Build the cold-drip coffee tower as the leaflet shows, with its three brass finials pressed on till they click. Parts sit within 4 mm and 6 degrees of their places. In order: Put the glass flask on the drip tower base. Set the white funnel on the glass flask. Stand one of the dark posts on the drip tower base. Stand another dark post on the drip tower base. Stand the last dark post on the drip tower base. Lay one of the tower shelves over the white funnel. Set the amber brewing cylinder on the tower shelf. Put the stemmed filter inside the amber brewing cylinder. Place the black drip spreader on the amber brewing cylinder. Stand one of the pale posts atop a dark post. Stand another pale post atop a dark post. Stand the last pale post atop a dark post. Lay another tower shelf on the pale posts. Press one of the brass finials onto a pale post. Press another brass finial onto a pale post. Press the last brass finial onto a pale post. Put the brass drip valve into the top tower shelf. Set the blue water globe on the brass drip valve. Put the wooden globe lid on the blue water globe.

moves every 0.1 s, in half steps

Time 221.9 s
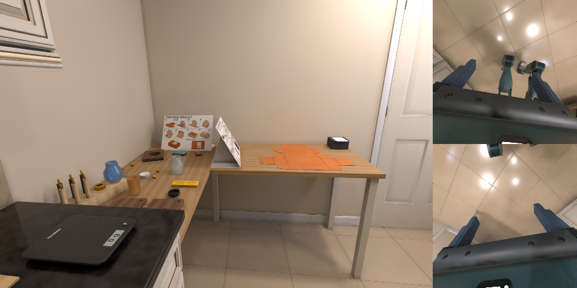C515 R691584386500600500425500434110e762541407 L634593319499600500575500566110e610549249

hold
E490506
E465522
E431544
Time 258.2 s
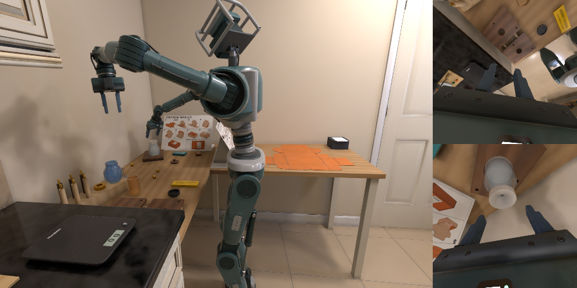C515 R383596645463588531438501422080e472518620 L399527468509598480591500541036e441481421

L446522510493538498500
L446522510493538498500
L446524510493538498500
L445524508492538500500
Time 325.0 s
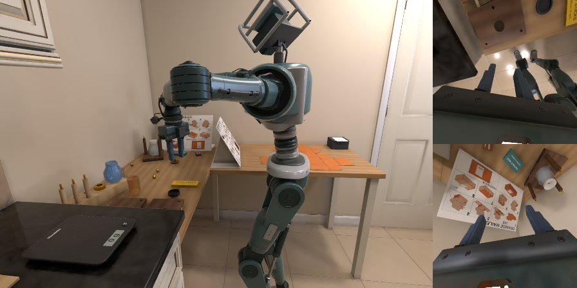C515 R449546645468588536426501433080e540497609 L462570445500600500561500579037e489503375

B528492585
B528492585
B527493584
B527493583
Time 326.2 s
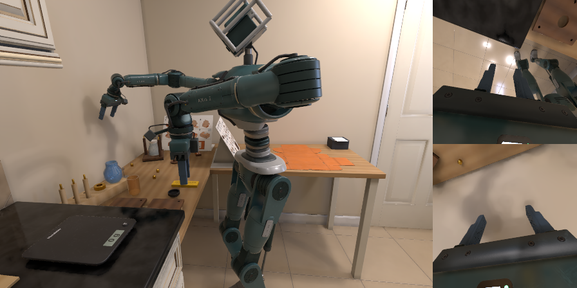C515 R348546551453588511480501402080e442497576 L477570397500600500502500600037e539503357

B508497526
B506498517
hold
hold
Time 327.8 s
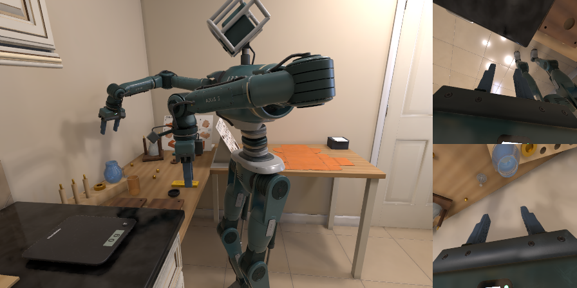C515 R367561520462590522453501412062e434498568 L480570394500600500497500600037e544503357

R582550434498534496500
R582550434498534494500e485506455
R582548434496532494500e485508451
R580548435496532496500e484512445
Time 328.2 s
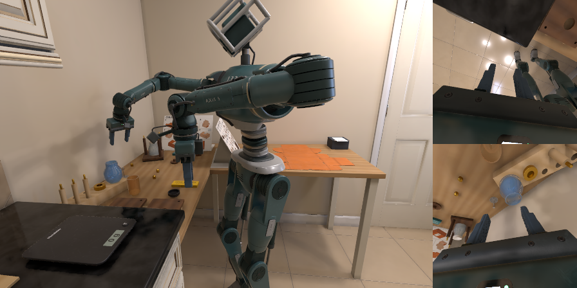C515 R385571507470591528433501425062e431499559 L480570394500600500497500600037e544503357

R580548435496534496500
R580550435496534496500
R582550432496532496500
R582548434496532496500
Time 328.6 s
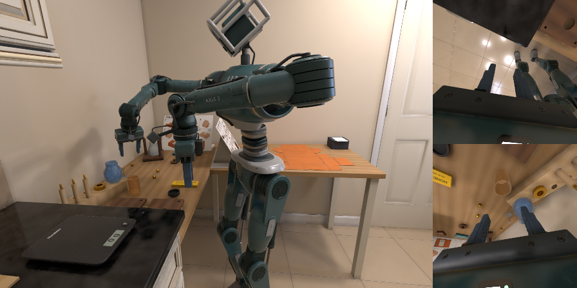C515 R401582493479593531418501443062e428504546 L480570394500600500497500600037e544503357

R582548432496532498500
R580548433496532498500
R580548433496532498500
R580548435494532498500
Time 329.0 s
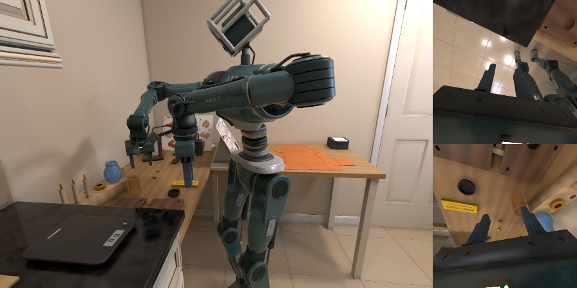C515 R418592479488594533407500463062e428511533 L480570394500600500497500600037e544503357

R580548433494532498500
R582550432494534498500
R580548433496534498500
R580550433496532498500
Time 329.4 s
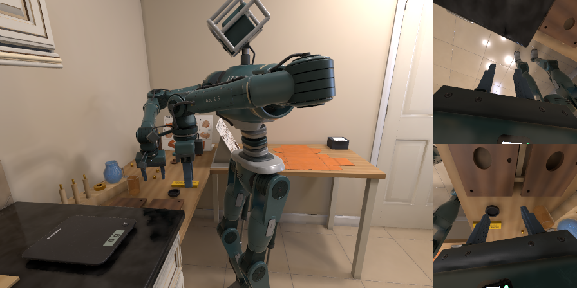C515 R435602465496595531401501487062e431520519 L480570394500600500497500600037e544503357

R578554433494532500500
R576558435494532500500
R565560446494528500500
R549560457496522500500
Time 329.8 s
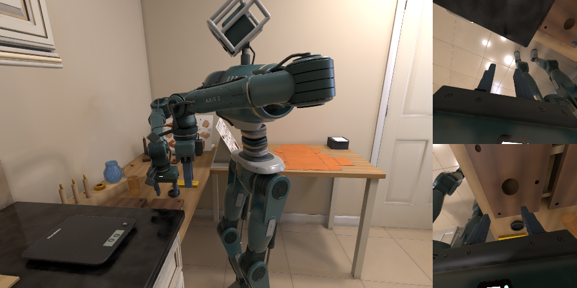C515 R450614452502596528400500508062e438530507 L480570394500600500497500600037e544503357

R528554474498514500500
R515542487
R504524496
hold
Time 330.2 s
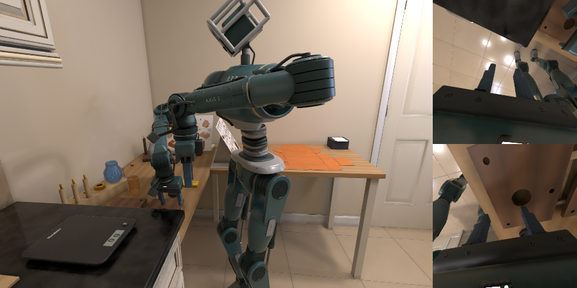C515 R453621450504596528401500512062e442536502 L480570394500600500497500600037e544503357

hold
hold
R502514498498496500500
R504532496
R504544498498496500500
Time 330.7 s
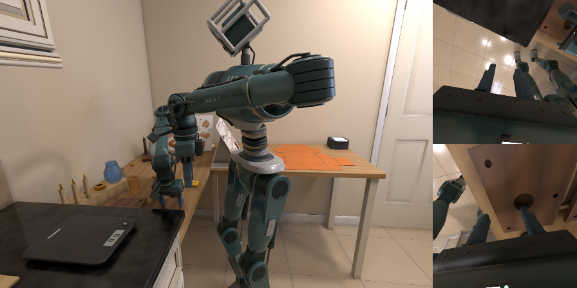C515 R453625449503596527401500510062e443538502 L480570394500600500497500600037e544503357

R500544498
R500538500
R500528500
R500516500
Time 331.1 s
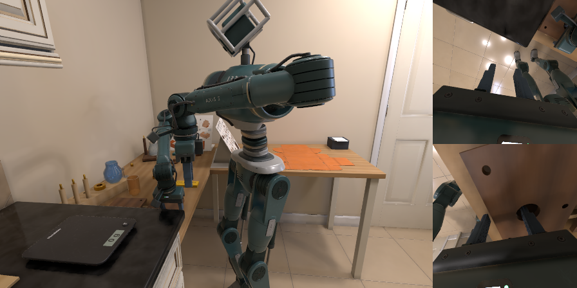C515 R453632449503596527400500510062e446543500 L480570394500600500497500600037e544503357

hold
hold
R500498500500500500460
R500498500500500500460
R500500500500500500460
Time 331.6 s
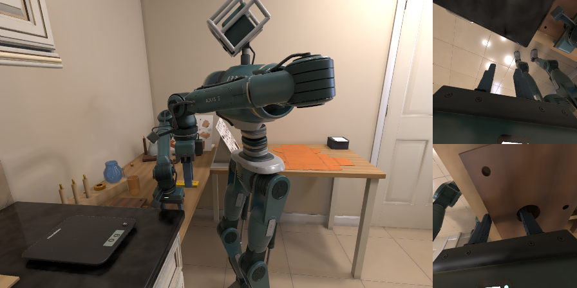C515 R453633449503596527400500509052e446543500 L480570394500600500497500600037e544503357

R500500500500500500460
R498500500500500500460
R498500500500500500490
R500500500500500500490
R500500500500500500490
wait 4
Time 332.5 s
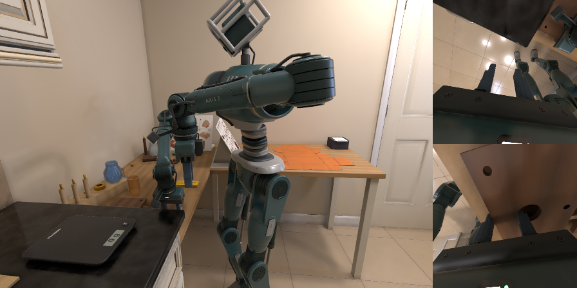C515 R453633449503596527400500510044e446543500 L480570394500600500497500600037e544503357

R500476500
R500448502
R497416508500498502500
R495402520502496502500
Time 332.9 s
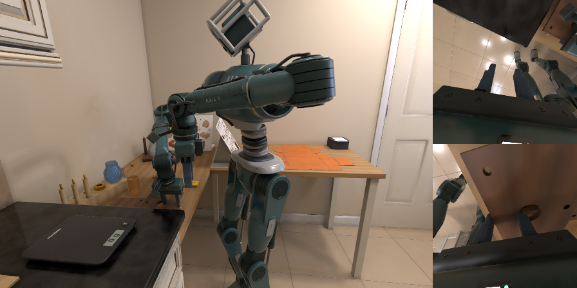C515 R453621450502596526400500509044e442537503 L480570394500600500497500600037e544503357

R489402545502496500500
R485418571502496500500e452438567
R480442592500496500500
R477460604500494500500
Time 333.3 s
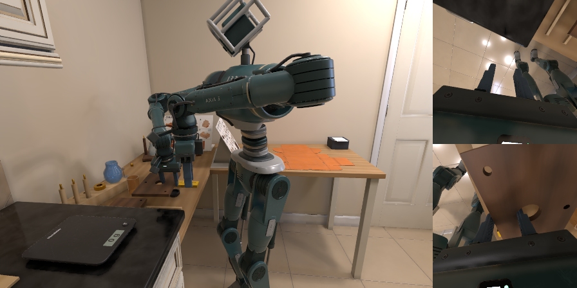C515 R450605465501596526400500505044e433525516 L480570394500600500497500600037e544503357

R475474612502494500500
R475480614
R475484612502496500500
R475484610502494500500
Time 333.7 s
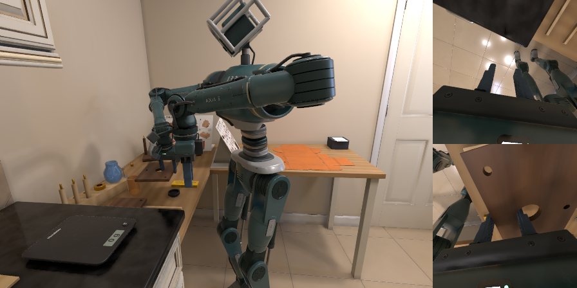C515 R445601489501596527400500502044e428519539 L480570394500600500497500600037e544503357

R475484612502494500500
R475484612500496502500e515470609
R475484612500496502500
R475484610502496500500
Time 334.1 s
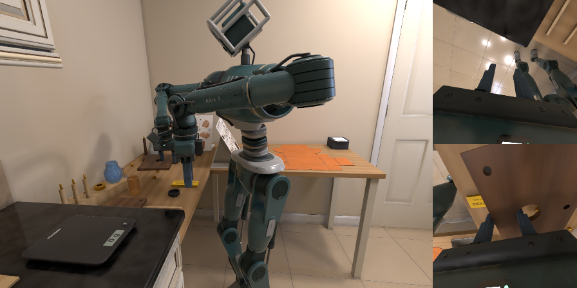C515 R440598512499596526400500498044e431514562 L480570394500600500497500600037e544503357

R475482612502496500500
R475482612502494500500
R477484610
R475484612502496502500
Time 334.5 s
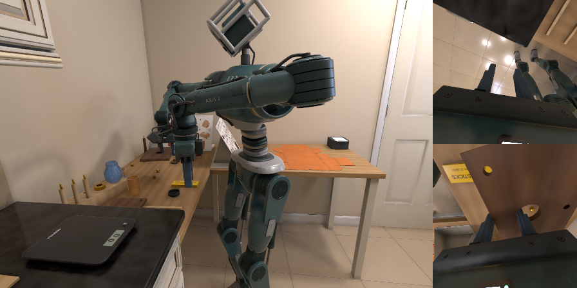C515 R435595535499596527400500495044e443511586 L480570394500600500497500600037e544503357

R475482612500496502500
R477482610500494502500
R475482610
R475484610502496500500
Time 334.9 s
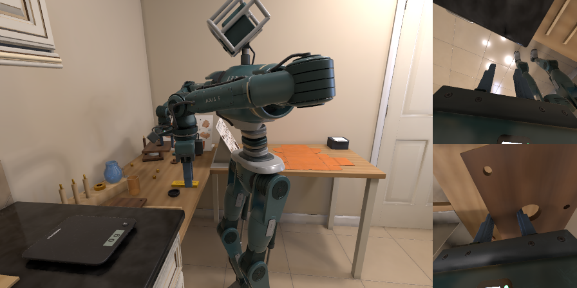C515 R429591558497596527400500491044e462512604 L480570394500600500497500600037e544503357

R475482612502496500500
R475482612502494502500
R475482612500494502500e580520529
R475484610e572522523
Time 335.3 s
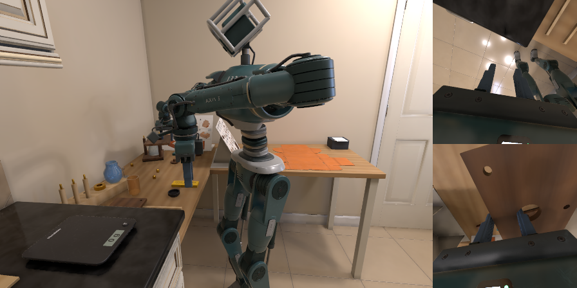C515 R424588582497596527401500487044e480515613 L480570394500600500497500600037e544503357

R475484610500496500500e559520516
R475482610502494502500e549516511
R475482610502494502500
R475482610502494502500
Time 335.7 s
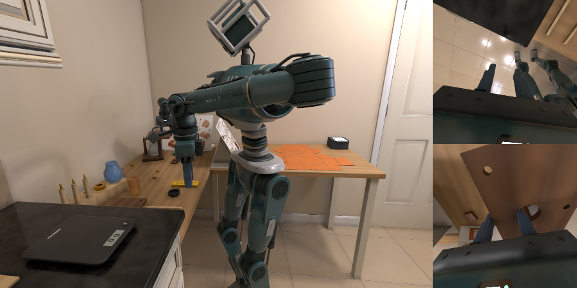C515 R419584605496596527401500484044e490519616 L480570394500600500497500600037e544503357

R475482612
R473482610500496502500e508502501
R475486610500494502500e500502500
R475490608500494502500e486504497
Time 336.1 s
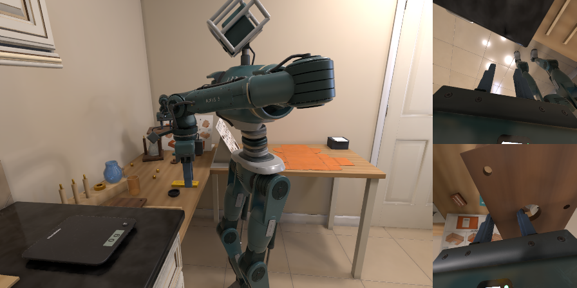C515 R414582628495596527402500480044e492519616 L480570394500600500497500600037e544504357

R476502598502496502500
R477516582502496502500
R485530553
R492530527
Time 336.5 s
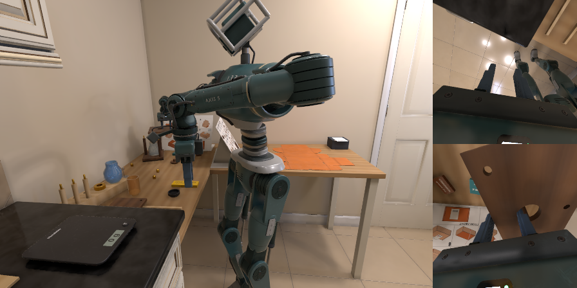C515 R411586643494596527402500478044e487517615 L480570394500600500497500600037e544503357

R497520508
hold
hold
hold
hold
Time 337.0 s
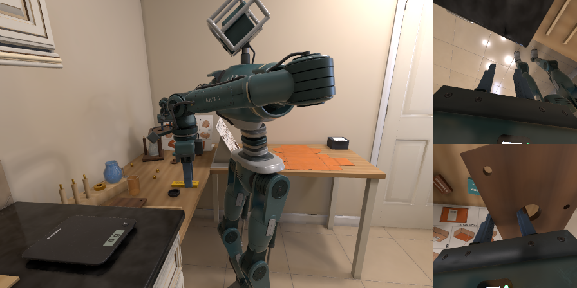C515 R411587644494596527402500478044e486517615 L480570394500600500497500600037e544503357

R480504501
R458510505498500500500
R440512508
R435512510498500500500e411484464
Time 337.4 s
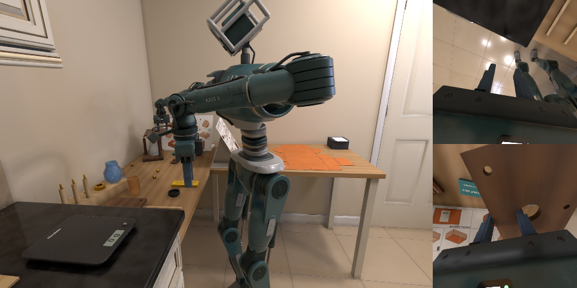C515 R402590645494596526402500478044e476514612 L479570394500600500497500600037e544503357

R442510508e421492461
R458508505e444500466
R478502501e471500482
Re492504495
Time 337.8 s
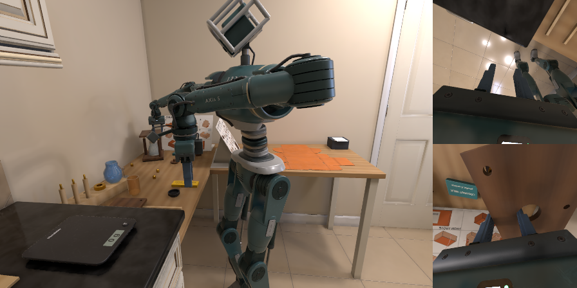C515 R394591646495596526402500478044e463513605 L479569394500600500497500600037e544503357

hold
hold
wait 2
R502500502
hold
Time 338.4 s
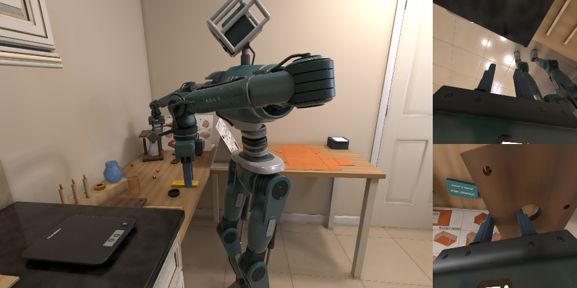C515 R395591646494596526402500478044e464513605 L480570394500600500497500600037e544503357

hold
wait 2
R498500504
R496502506500500500500
R496504506
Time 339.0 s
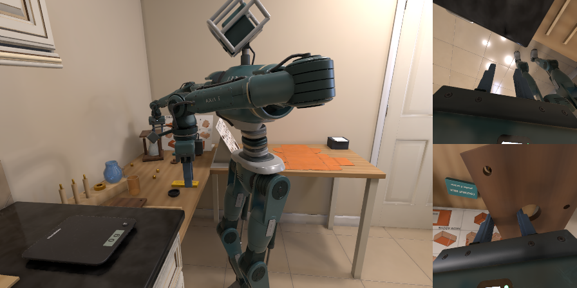C515 R395592647495596526402500479044e463513605 L480570394500600500497500600037e544503357

R496506504
R498508504
R500510500
R500510498
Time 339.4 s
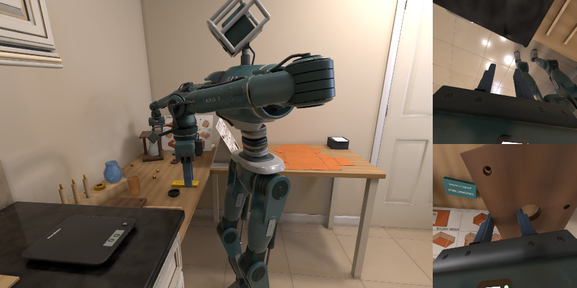C515 R394594648495596526402500478044e461514603 L480570394500600500497500600037e544503357

R500508500
R498508500
R500508500
R500510500
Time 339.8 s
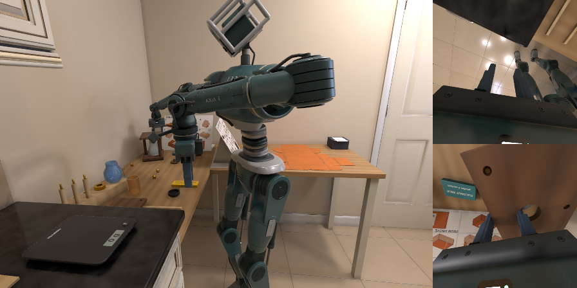C515 R394596647495596526402501478044e460515603 L480570394500600500497500600037e544503357

R500508500
R500508500
R500508500
R500510500
